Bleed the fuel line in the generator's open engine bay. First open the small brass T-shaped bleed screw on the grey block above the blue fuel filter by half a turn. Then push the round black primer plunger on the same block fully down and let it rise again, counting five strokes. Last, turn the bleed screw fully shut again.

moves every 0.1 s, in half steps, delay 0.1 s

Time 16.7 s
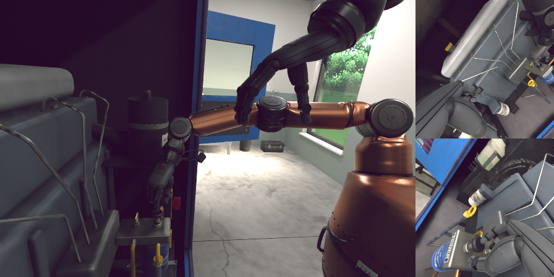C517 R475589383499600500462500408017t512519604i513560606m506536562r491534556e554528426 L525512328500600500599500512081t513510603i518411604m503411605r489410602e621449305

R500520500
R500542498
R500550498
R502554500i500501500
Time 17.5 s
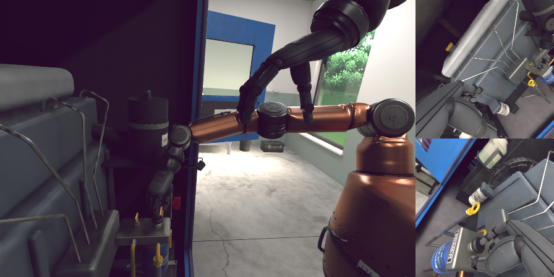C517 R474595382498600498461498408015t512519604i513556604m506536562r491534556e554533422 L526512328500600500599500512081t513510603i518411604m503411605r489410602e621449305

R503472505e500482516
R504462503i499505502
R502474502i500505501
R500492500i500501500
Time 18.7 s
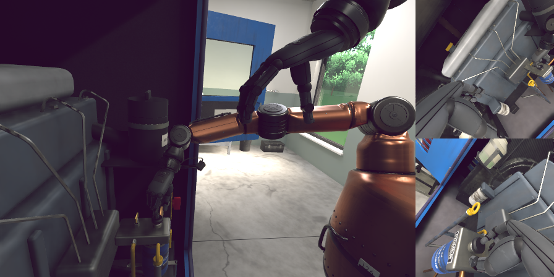C517 R475595382498600498462498408016t512519604i512559604m506536562r491534556e554533422 L526512328500600500599500512081t513510603i518411604m503411605r489410602e621448305

R501472504
R503462505
R504474503
R500492502
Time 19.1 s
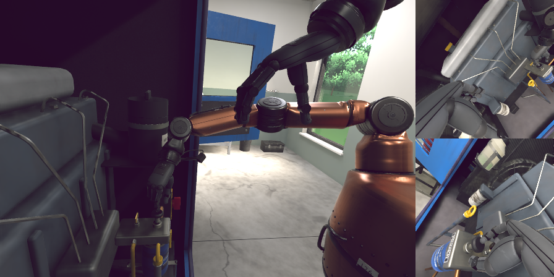C517 R475589383499600500462500408017t512519604i513560606m506536562r491534556e554528426 L525512328500600500599500512081t513510603i518411604m503411605r489410602e621448305

R500520500
R500542500
R500550500i499500499
R502554500
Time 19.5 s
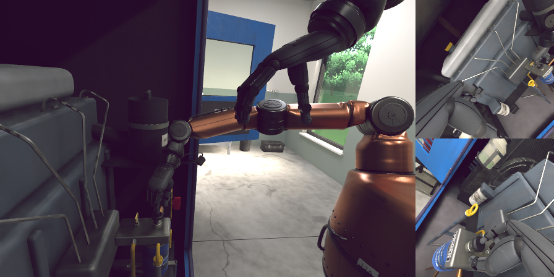C517 R475593383499600500462499408016t512519604i513559606m506536562r491534556e554530424 L525512328500600500599500512081t513510603i518411604m503411605r489410602e621448305

R502544502
R503532507
R503514507i499504502
R503492507i499504503
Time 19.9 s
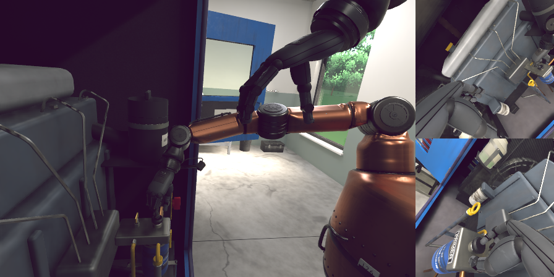C517 R475595382498600498462498408016t512519604i513557603m506536562r491534556e554533422 L526512328500600500599500512081t513510603i518411604m503411605r489410602e621448305

R501470504i500504502
R499460504i500504502
R496464499507494507500
R489468494510488516500i500501500
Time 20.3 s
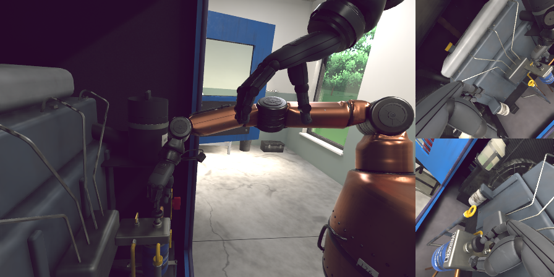C517 R475588383499600500462500407018t512519604i512561606m506536562r491534556e554528425 L525512328500600500599500512081t513510603i518411604m503411605r489410602e621448305

R481474493513484520500i500498499
R475482488513484522500
R472492486513484524500
R472500486513484522500
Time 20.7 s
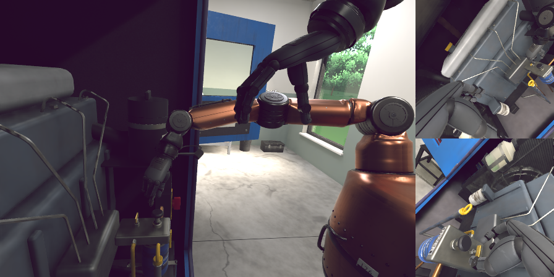C517 R470584381483598508473503404017t512519604i513560605m506536562r491534556e554524423 L525512328500600500599500512081t513510603i518411604m503411605r489410602e621448305

R473504488513484520500
R479504489510488518500
R489502494505494509500
hold
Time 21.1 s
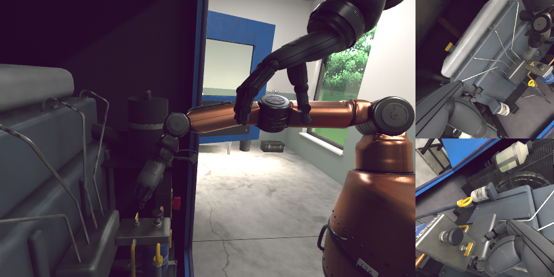C517 R464585379469594513482508402017t512519604i513560605m506536562r491534556e553526417 L525512328500600500599500512081t513510603i518411604m503411605r489410602e621448305

hold
R500500500
hold
hold
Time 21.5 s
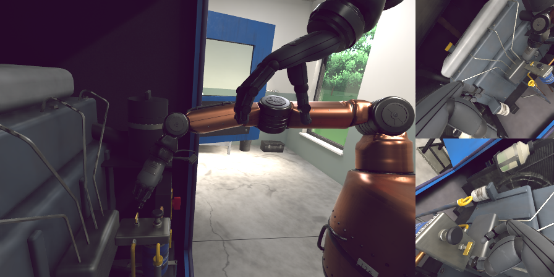C517 R464585379469594513482508402017t512519604i513560605m506536562r491534556e553527416 L525512328500600500599500512081t513510603i518411604m503411605r489410602e621448305

R502524502502500502500
R502548502501500504500
R502554502501498504500
R498540500501498506500
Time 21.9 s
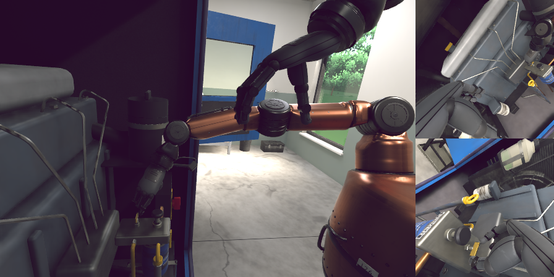C517 R464591379467593514482508402017t512519604i513560605m506536562r491534556e553529416 L525512328500600500599500512081t513510603i518411604m503411605r489410602e621448305

R490522499501500510500
R482508497502502514500
R478502497498512512500
R474500500493526507500
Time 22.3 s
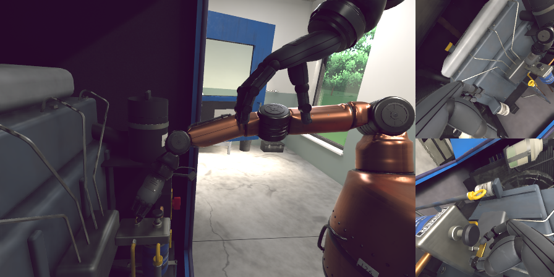C517 R462596378461591515481508402015t512519604i514556605m506536562r491534556e553533416 L525512328500600500599500512081t513510603i518411604m503411605r489410602e621448305

R469500508492534503500i498506501
R467500515492536501500i497509502
R473500522492530499500i496511502 L494502501
R480498525496520499500i496509501
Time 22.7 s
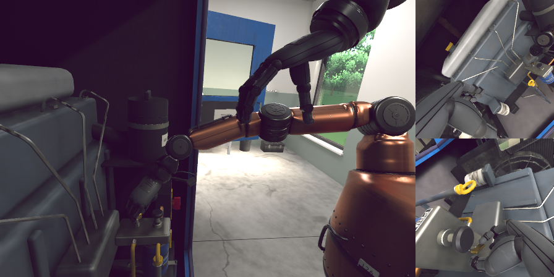C517 R459596378464592517461502408016t512519604i515558605m506536562r491534556e553533414 L525512328500600500599500512081t513510603i518411604m503411605r489410602e621448305

R491492517500504502500i496503500
R499482504505490505500i500498500
R502478500507482507500i501496500 L502498498
R501478496507480507500
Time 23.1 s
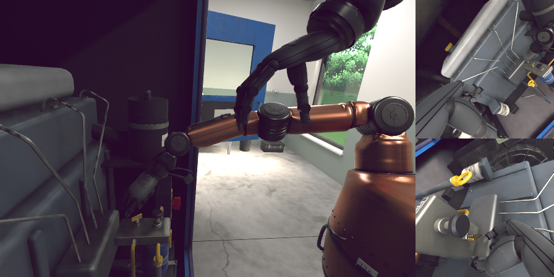C517 R457594381462591518461502408018t512519604i512563606m506536562r491534556e553532415 L525512328500600500599500512081t513510603i518411604m503411605r489410602e621448305

R510486487508474503500
R520492477508468499500i500498500
R517496480504478499500e498506498 L502498500
hold
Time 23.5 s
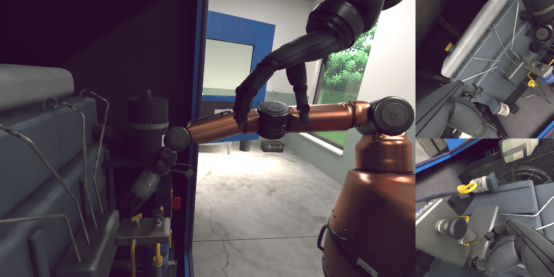C517 R459591378457589515479506402017t512519604i512560606m506536562r491534556e553531415 L525512328500600500599500512081t513510603i518411604m503411605r489410602e620448305

hold
hold
R500512502502498502500
R502524502501496504500
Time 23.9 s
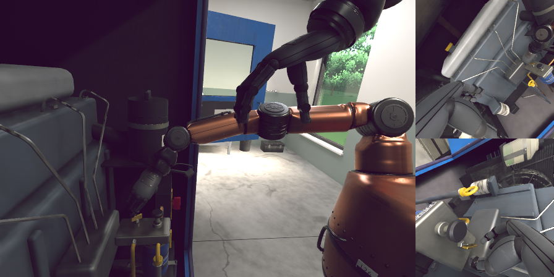C517 R459591377457589514480506402017t512519604i512560606m506536562r491534556e553531416 L525512328500600500599500512081t513510603i518411604m503411605r489410602e621449305

R502526502
R502522502502498502500
R502512502
hold
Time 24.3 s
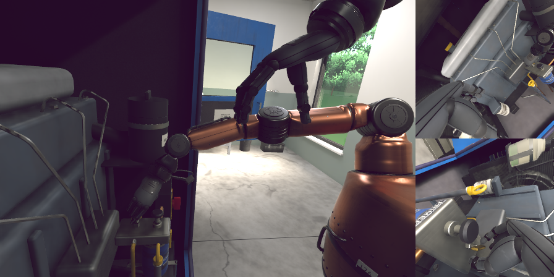C517 R459596378455588514483507402017t512519604i512560606m506536562r491534556e553535415 L525512328500600500599500512081t513510603i518411604m503411605r489410602e621449305

hold
Rt500506500i500493500
Rt500511500
Rt500507500i501493499
Rt500504500i500498499
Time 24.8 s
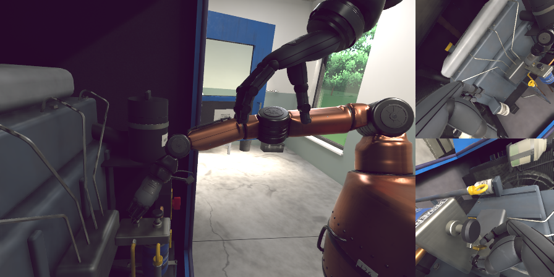C517 R460597378455588514483507402010t512524605i512556606m506536562r491534556e553535415 L525512328500600500599500512081t513510603i518411604m503411605r489410602e621449305

Ri501494499
Rt501505498i501491498m500500499r500500499
Rt501509497i502486496m500500497r500500497
Rt501510496i502485495
R499498504500504500500m500500497
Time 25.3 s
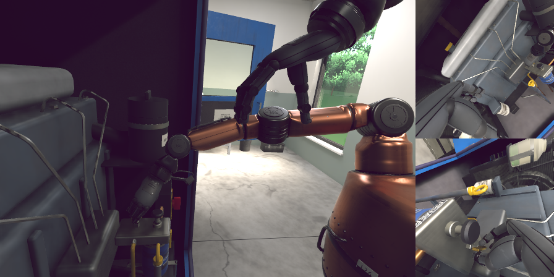C517 R460597378455588514483507402003t512529604i513553606m506536561r491534554e553535415 L525512328500600500599500512081t513510603i518411604m503411605r489410602e621449305

R497498504495514495500t502508497i502487496m500500497r500500498
R497498504491528491500r500500498
R497496504490534486500m500500497r500500498
R497496504488536486500
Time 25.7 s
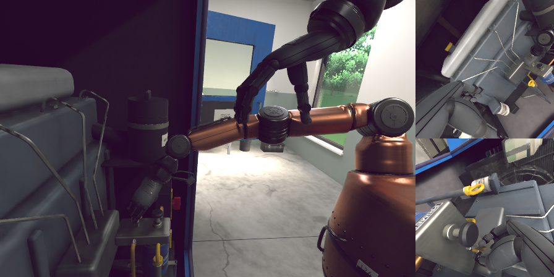C517 R460597377460590515474504404003t511529603i514552605m506537557r491534552e553534415 L525512328500600500599500512081t513510603i518411604m503411605r489410602e621449305

R495498503488536486500m500500497r500500498
R497496504490536488500
R497496504490536488500
R497496504488536488500t504509498m500501499r500501498
